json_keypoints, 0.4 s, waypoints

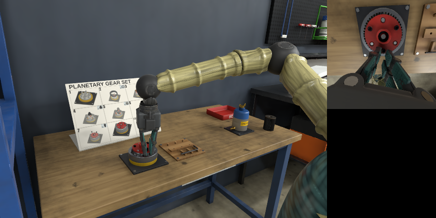R 692 -15 81, 1 0 -100, -39 -92 -1, 14. Base. Camera 66 376 473, 77 -56 -31, -58 -81 3
{"arm": {"points": [691.1, -15.7, 201.0, 698.8, 0.1, 81.1, 685.4, -31.0, 80.9]}, "base": [0.0, 0.0, 0.000]}

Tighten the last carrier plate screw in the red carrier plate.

{"arm": {"points": [689.5, -31.8, 199.0, 683.4, -16.1, 79.0, 697.5, -46.9, 79.0]}, "base": [0.1, 0.0, 0.001]}
